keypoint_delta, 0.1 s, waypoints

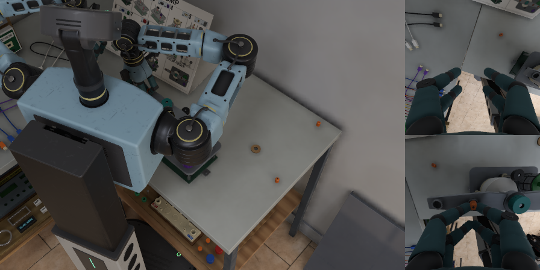R -184 1013 903, 9 100 -4, 72 -9 -69, 5, tips 19 -9 129, 19 12 130, -19 4 130, -19 -5 130. L -360 971 1042, 0 100 0, 92 0 -40, 38, tips 19 27 131, 19 -27 131, -19 -27 131, -19 27 131. Base. Camera 1230, 0 81 59, 100 0 0

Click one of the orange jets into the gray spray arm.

R500508499501500498494502505t500525485i500463472m500463467r500537469 L501500500495500502503500499t500500500i500500500m500500500r500500500 B500500500
